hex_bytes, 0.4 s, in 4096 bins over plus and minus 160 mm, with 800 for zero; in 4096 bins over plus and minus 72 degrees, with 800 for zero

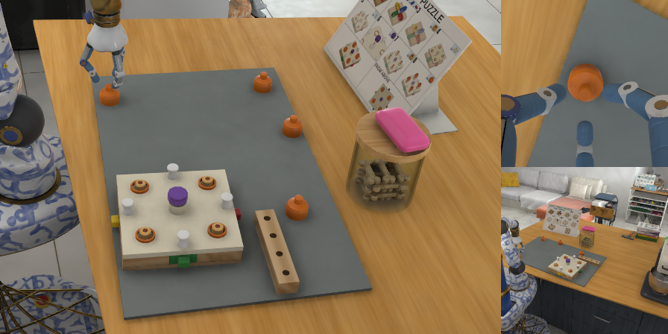R -243 1073 1579, 0 100 -1, 99 0 10, 42, tips 0 -29 147, 26 15 147, -25 15 146. Base. Camera 1152, 6 64 77, 100 -9 0

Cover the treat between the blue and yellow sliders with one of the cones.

8077F980B8008007F3B28800800800800800800800800800800800800
